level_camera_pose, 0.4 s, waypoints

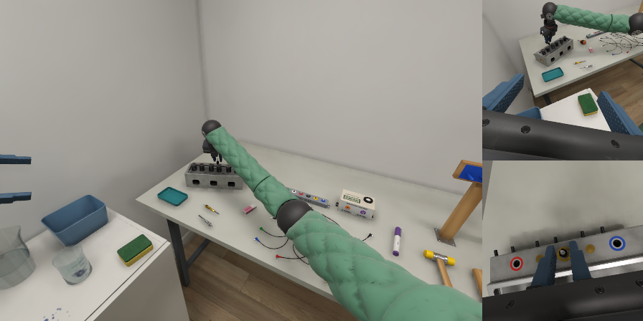R -114 542 933, 3 91 40, 100 0 -9, 21. L -532 307 434, 69 39 61, 51 33 -79, 110. Camera 635, 0 51 86, 100 -1 0
R471635483503591540600500491021 L367577358569539561551533421110

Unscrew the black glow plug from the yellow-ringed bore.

R471637483503591541600500491021
